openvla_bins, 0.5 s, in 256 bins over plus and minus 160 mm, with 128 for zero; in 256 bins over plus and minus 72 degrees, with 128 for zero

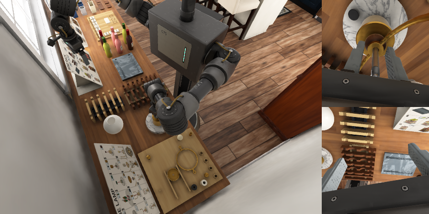R -429 -267 905, 0 49 87, -72 -60 34, 110. L -18 42 1057, -1 49 87, -58 71 -40, 37. Base. Camera 1079, 0 -49 -87

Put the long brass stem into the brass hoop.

128 128 128 128 128 128 255 129 92 62 128 128 128 87 128 128 128
